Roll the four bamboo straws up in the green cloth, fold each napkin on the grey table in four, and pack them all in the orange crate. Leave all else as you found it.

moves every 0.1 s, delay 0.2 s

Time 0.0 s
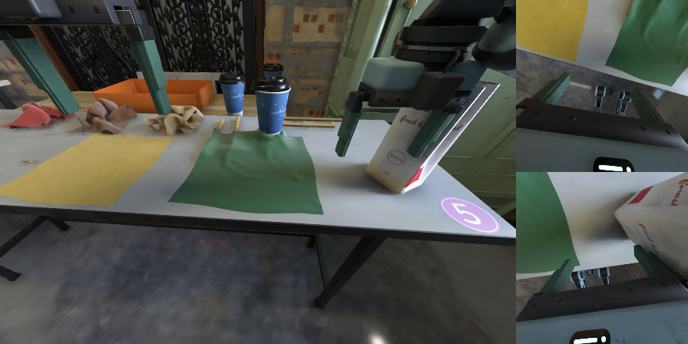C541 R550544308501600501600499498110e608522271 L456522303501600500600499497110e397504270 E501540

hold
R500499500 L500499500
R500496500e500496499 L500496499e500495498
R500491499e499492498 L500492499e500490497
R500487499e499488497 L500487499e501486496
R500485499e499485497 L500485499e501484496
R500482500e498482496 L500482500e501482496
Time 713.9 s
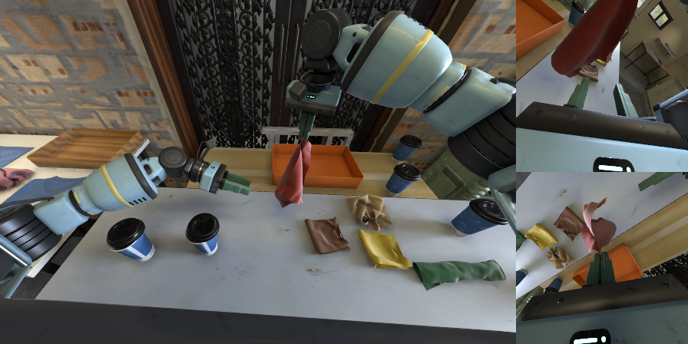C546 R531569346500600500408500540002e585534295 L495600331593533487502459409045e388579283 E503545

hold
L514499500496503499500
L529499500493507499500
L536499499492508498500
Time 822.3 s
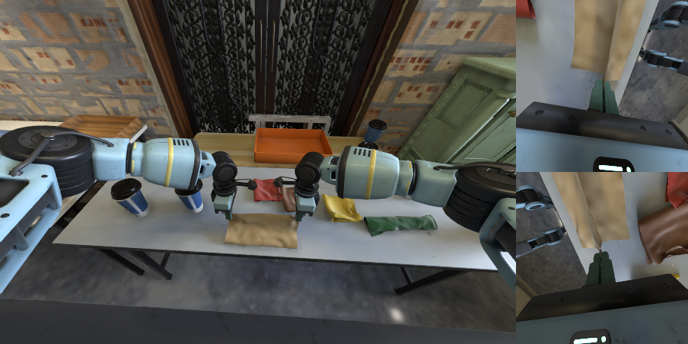C546 R536639324499599486509514599002e597560290 L476639329499599486490486401002e415551304 E503545

R501519510499500500500 L500518510499500501500
R500507503 L500506503
hold
R500500500
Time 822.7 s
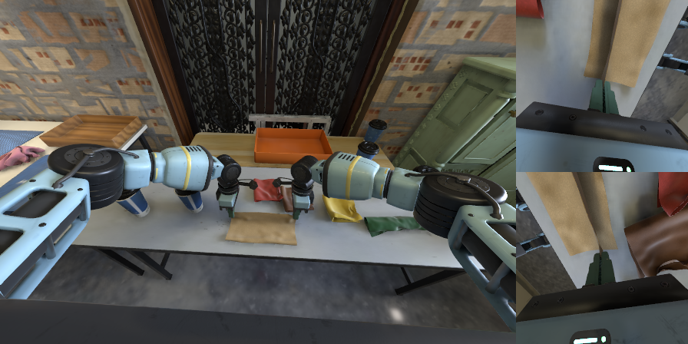C546 R536650333499598482509518598002e589568292 L476649337499598482490482402002e423561304 E503545

hold
hold
hold
R500508502499500500500 L500508501499500500500e506503500
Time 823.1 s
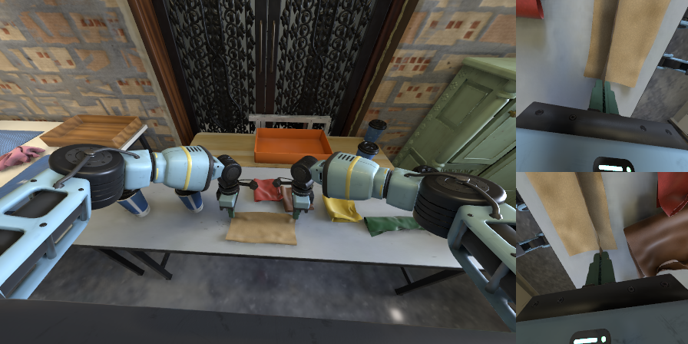C546 R536650333499598482509518598002e589568292 L476650337499598482490482402002e423561304 E503545

R501516504 L501515503498500500500
R501520504498500501500 L501519503498500501500
R502518504498500501500 L501517503
R501511503 L500510502
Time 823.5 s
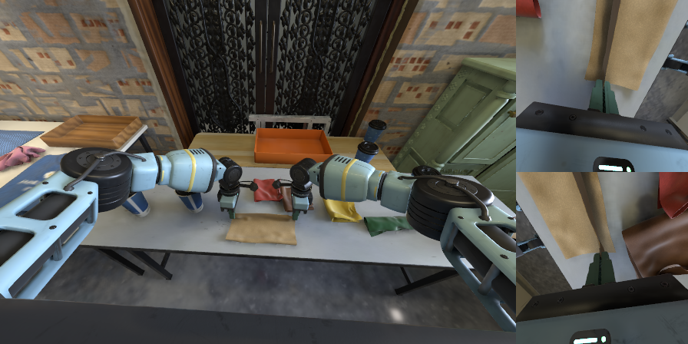C546 R537655334499598481509519598002e587570292 L477654338499598480491480402002e425563304 E503545

L500503501499500500500
hold
hold
hold
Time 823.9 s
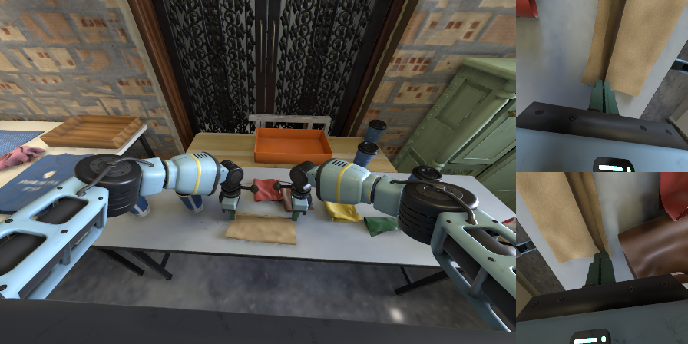C546 R537658335498598480509521597002e584574292 L477657339498598479491479403002e428567304 E503545

hold
R500500501 L500500501
R500500503 L500500503
R500499504 L500500503
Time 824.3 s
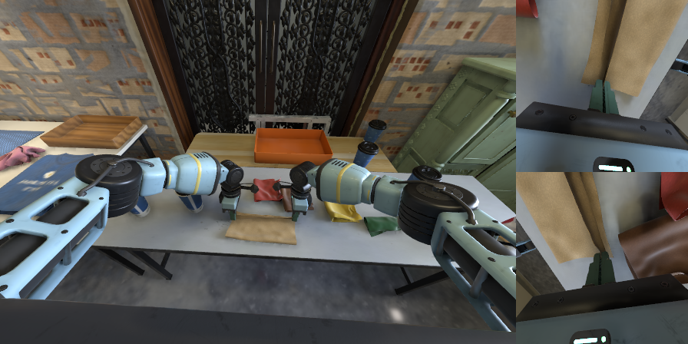C546 R537658335498598480509520597002e584574292 L477657339498598479491479403002e429567304 E503545

R500498504 L500499504
R500495506 L500496507
R501490508 L500490510
R501481507e500487504 L501481510
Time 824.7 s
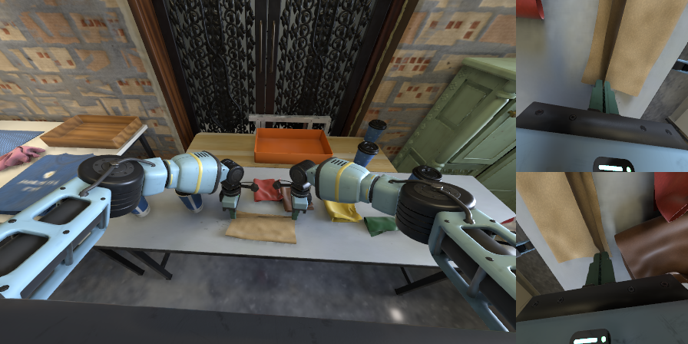C546 R537658337498598480509521597002e583574292 L477657341498598479491479403002e429567304 E503545

R501473505e504482504 L501473508
R502469502e509482503 L501469504
R503468500e511483502 L501470501
R504468500e511482501 L501470501
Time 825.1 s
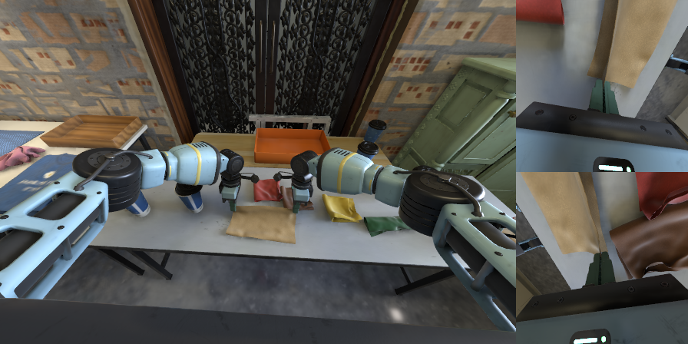C546 R537649340498598480509520598002e583569294 L477648345498598479491479403002e430564305 E503545

R504469501 L501471501
R502482499 L501483500
R501494500 L500495500
hold
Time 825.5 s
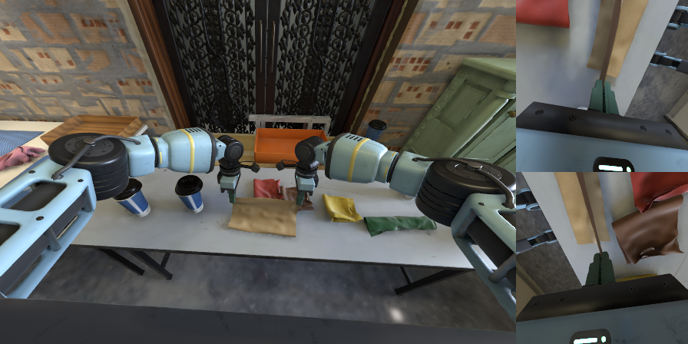C546 R539636340498598480509520598002e588561294 L478636345498598479490479403002e427556306 E503545

hold
hold
hold
hold
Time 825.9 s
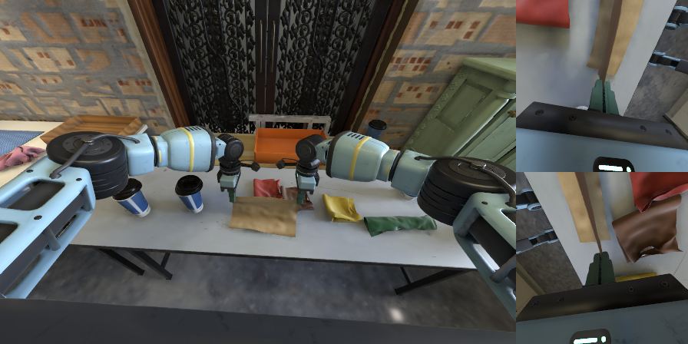C546 R539635340498598480509520597002e588561294 L478635345498598479490479403002e427555306 E503545

hold
hold
R499509494 L499508495
R498517489 L499516491e497504500
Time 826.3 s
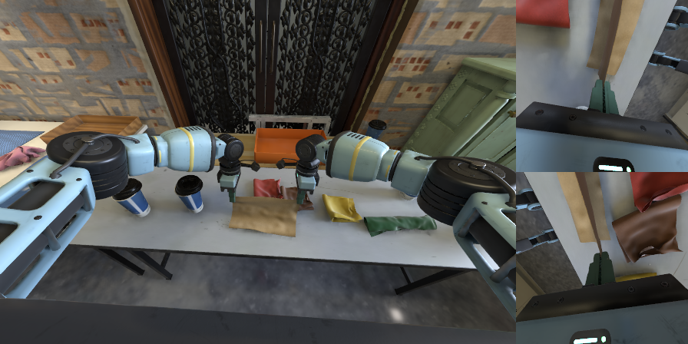C546 R539635340498598480509520597002e588561294 L478635345498598479490479403002e427555306 E503545

R498521487 L498521490e497506499
R498520489 L499519492
R498519492 L499518494
R499520494 L500520496
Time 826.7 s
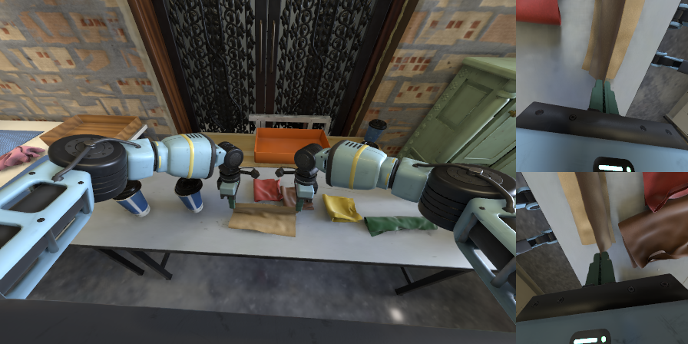C546 R538642335498598480509520597002e589564293 L477642341498598479491479403002e426557305 E503545

R499519497 L501519499
R499518497 L501517500
R500511498 L501510500
hold
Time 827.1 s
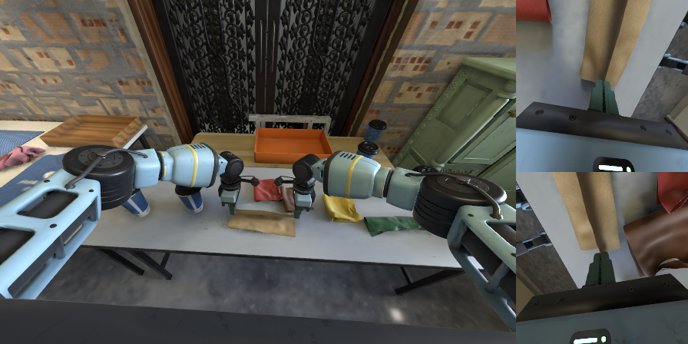C546 R537650333498598480509521597002e589568292 L477650340498598479491479403002e427562305 E503545

hold
hold
hold
R499489497501501500500e505491501 L500490498501501500500
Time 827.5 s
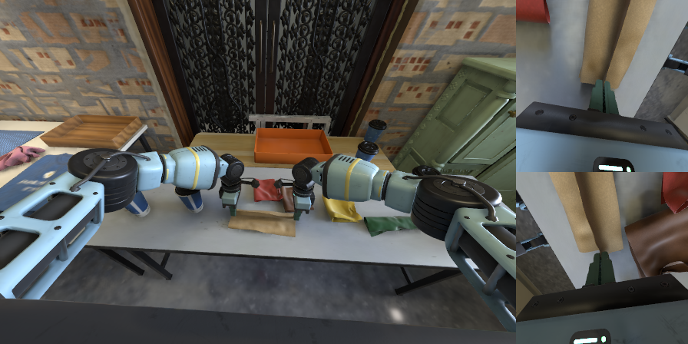C546 R537652333498598480509520597002e588570292 L477652340498598479491479403002e428564305 E503545

R499479494502502500500e511484501 L500479496502502500500
R499473494502503500500 L499474495503502500500
R499476492502503499500 L499476494502502500500
R499474491503501499500 L499476492503502499500e486479500
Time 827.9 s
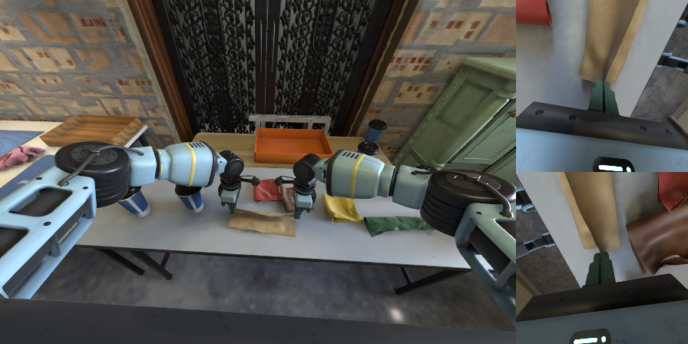C546 R537646331498598482511518598002e591566292 L478646339498598482489481402002e426560305 E503545

R499474488503500499500 L498477489503501499500e484477498
R498474486504500500500 L498477486504500499500
R497474486505500500500 L499477486504500499500
R498478484504500499500 L498480484504500499500
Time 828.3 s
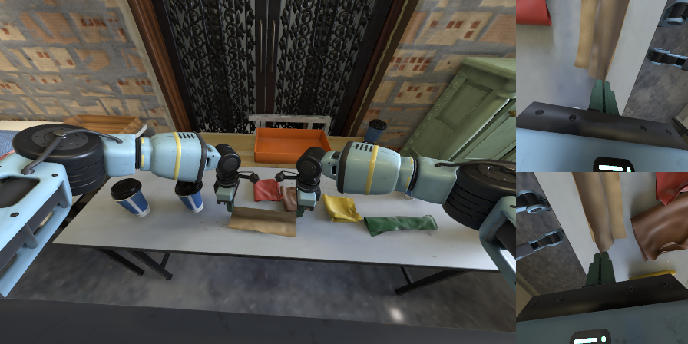C546 R537635327498599487513514598002e597560291 L477636335498599487487487402002e419551305 E503545

R498480482504500499500 L497481483504500500500
R497481480504500499500 L497483482504500500500
R497484479504500499500 L498485480504500499500
R496497472504500500500e507494496 L496497473504500499500e487490494
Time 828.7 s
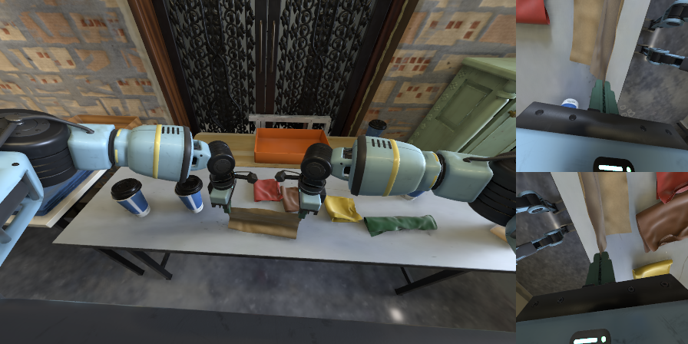C546 R536625319499600494513506599002e603554288 L476627328499600494487493401002e412544303 E503545

R495511467504500500500 L495509467504500499500e489496495
R496519472 L496516471e494504498
R497520482 L498518481
R498520487 L498519487
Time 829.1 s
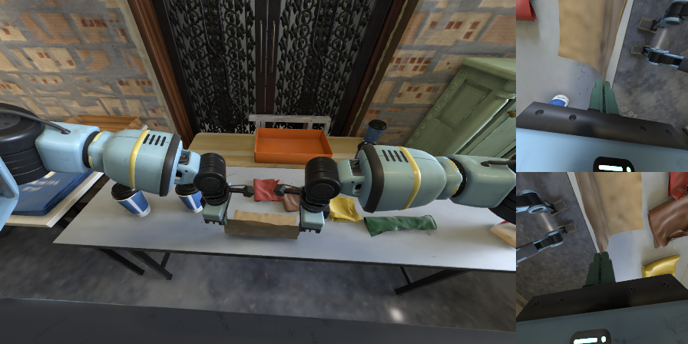C546 R534626307500600500513500599002e606552287 L474627316500600500487500401002e406540301 E503545

R498518488 L499516488
R499511492 L499510492
hold
hold
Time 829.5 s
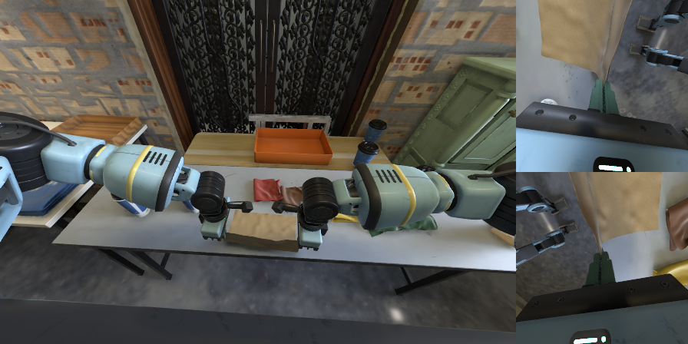C546 R533633301499600500513500599002e606556286 L473634311500600500487500401002e405544300 E503545

L500501500
hold
hold
hold
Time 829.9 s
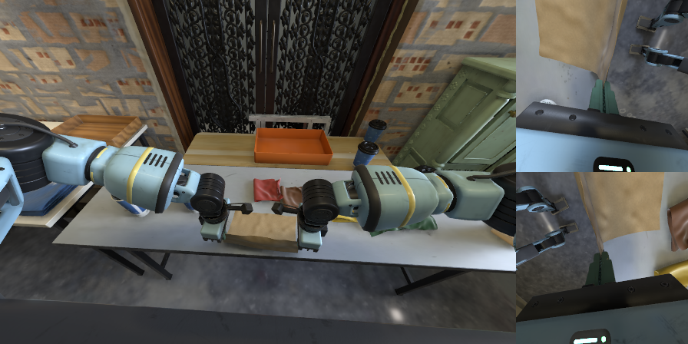C546 R533634301499600500513500599002e606557286 L473635310500600500487500401002e405544300 E503545

hold
hold
hold
hold
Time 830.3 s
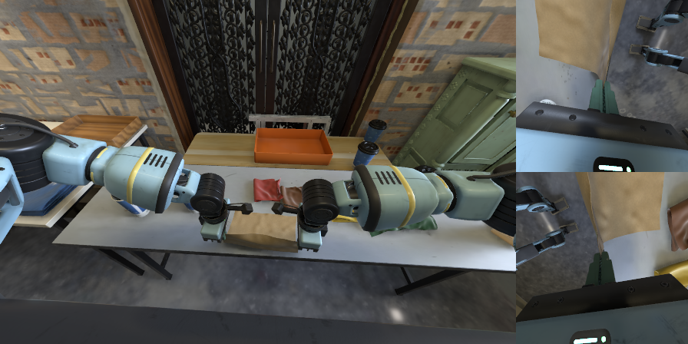C546 R533634301499600500513501599002e606557286 L473635310500600500487500401002e406544300 E503545

R502499517498500500500 L502499518498500501500
R504499535495500500500 L504499535495500501500
R506502543493500501500 L505503543493500501500
R506508543493500501500e486504507 L505508542493501501500
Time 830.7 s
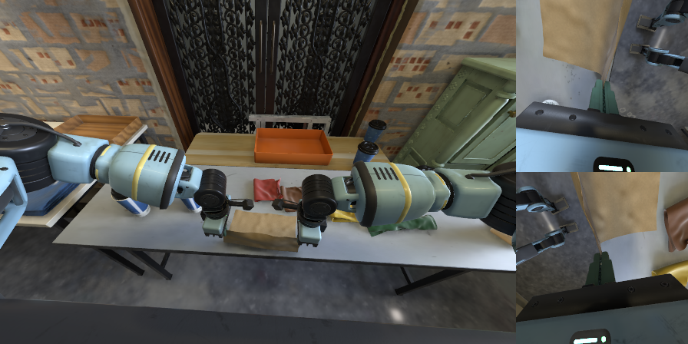C546 R533633306500600498513502599002e606557287 L474635315499600497487497401002e407545301 E503545

R506515541493500501500e481508508 L506514539494501501500
R505521538494500501500e477513508 L505519536495500501500
R505526532495500501500e477517507 L504523530495500501500
R504527525496500501500 L503525524496500501500
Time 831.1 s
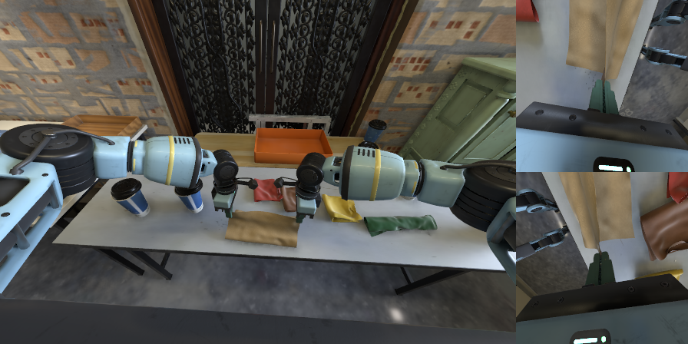C546 R536638324498599486513514598002e599559290 L476639332498599486487486402002e416551304 E503545

R503526517497500501500 L502524516497500501500
R501523511498500500500 L501520511
R501515505 L500512505500500500500
L500504502
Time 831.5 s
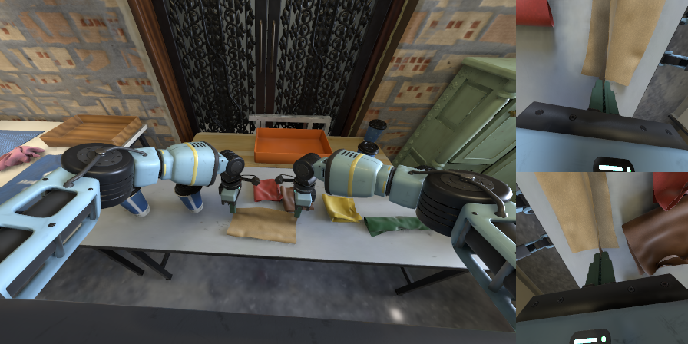C546 R537649334497598480512521597002e589567292 L478649341497598480487479403002e427561305 E503545

L500500500500500500500
hold
hold
hold
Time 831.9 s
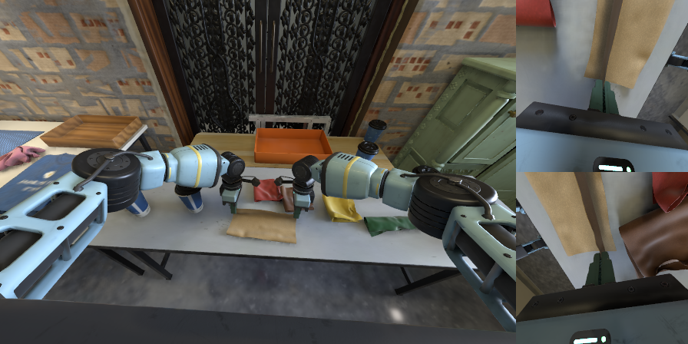C546 R538652335497598479512521597002e587569292 L478651342497598480487480403002e430564305 E503545

hold
R500505501 L500505501
R500511501 L500511502
R500514501 L501514502
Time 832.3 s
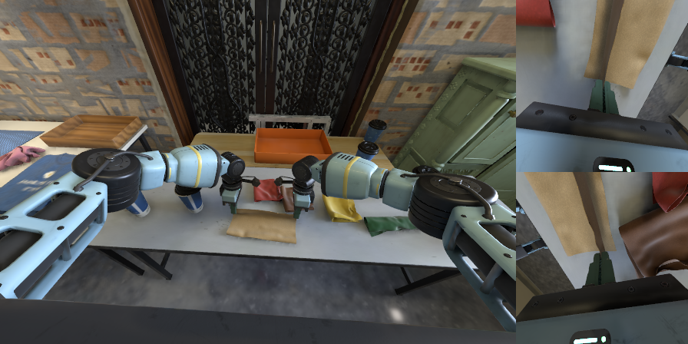C546 R538652335498598480513520597002e587569292 L478651342497598480487479403002e430564305 E503545

R500512502500500500508 L501512503500500500515
R500507503 L500507503500500500508
R500502503500500500509 L500502503500500500516
R500499503 L500500502
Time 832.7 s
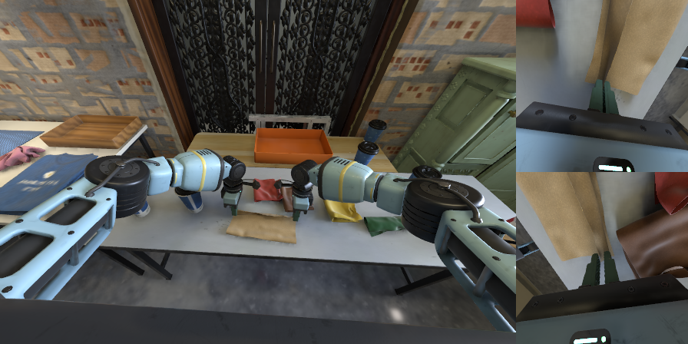C546 R538657335497598479513521597009e585572292 L478656343497598479487479403009e432568304 E503545

R500500502 L500500502
hold
hold
hold
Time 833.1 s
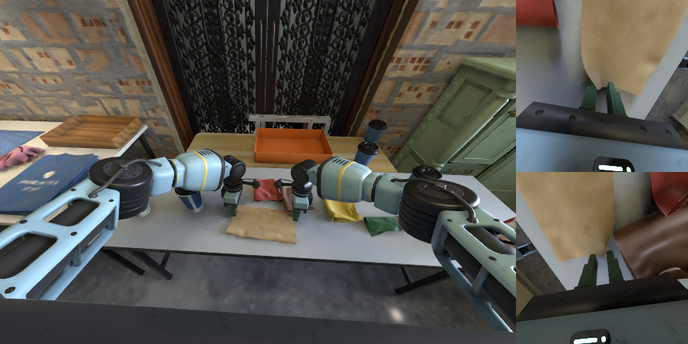C546 R538657336497598479513521597018e583573292 L478657344497598479487479403018e433569304 E503545

hold
hold
R501496504 L501496505e505496501
R501490508 L502491509
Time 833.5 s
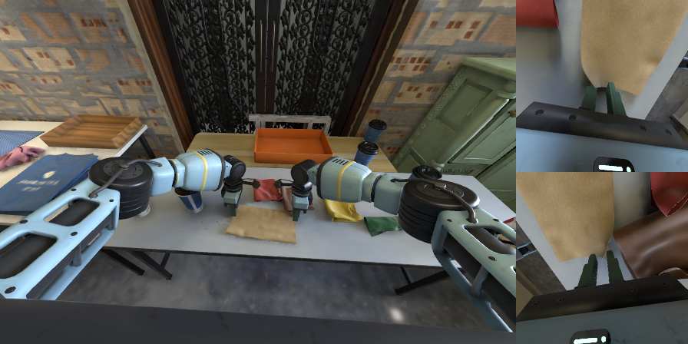C546 R538657336497598480513521597018e583573292 L478656344497598479487479403018e434569304 E503545

R501481508 L502481510
R501475505 L501474507
R501470502501500500500e510480503 L500470504501500500500
R499469499502500500500 L500471500502500500500
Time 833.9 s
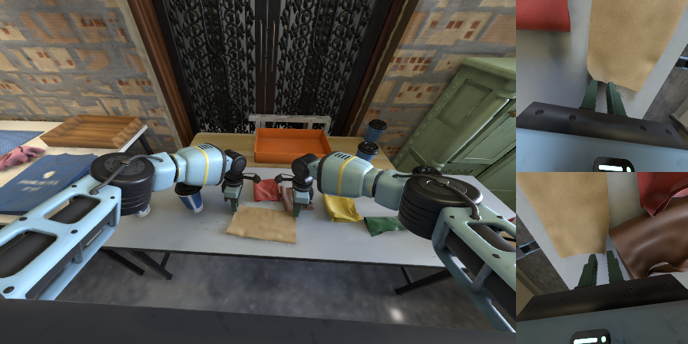C546 R538652339497598480513521597018e583571293 L479651348497598479487479403018e435566304 E503545

R500469499502500500500 L499471499502500500500e487477502
R500471499502500500500 L500473499502500500500e489478501
R500482499 L500483499
R500494499 L500495499
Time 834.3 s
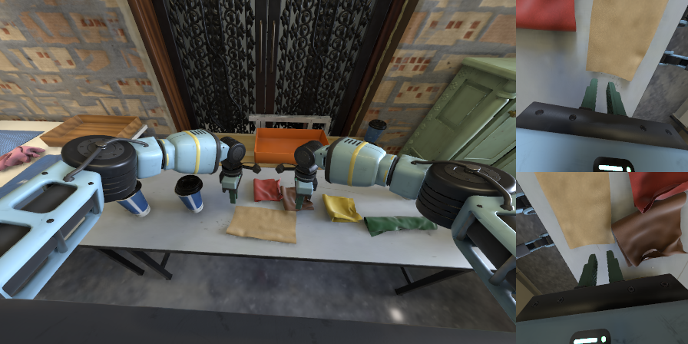C546 R538638339498598482513518598018e588563294 L478638348497598482487482402018e430558306 E503545

hold
R500500501
R501500500500501500500 L500500500500499500500
R508499499500507499500 L501501498501493500500
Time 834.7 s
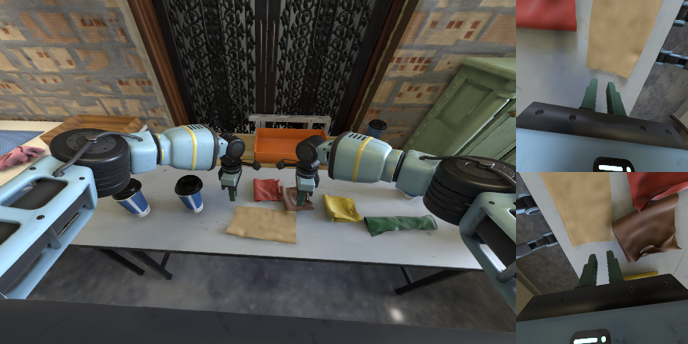C546 R538635339498599483513517598018e590560293 L478635348497598483487483402018e429554306 E503545

R516498498501513499500 L501502496502487500506
R519497498502515498500 L501502495502484501500
R519497498502515498503 L501502495502483501500
R519497498502516499500 L500502495502483501500
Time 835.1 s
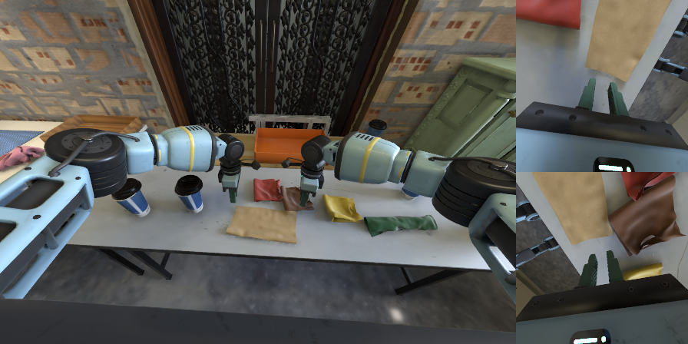C546 R543634338497599484525516595018e593559292 L479636347499599484500484401024e427554306 E503545

R519498498502516499500 L500502495502484501506e495494499
R519497498501515498500 L501502495502484501500
R519497498501515498500 L501502496502483501500
R520498498502516498500e516494492 L500504495502483501500
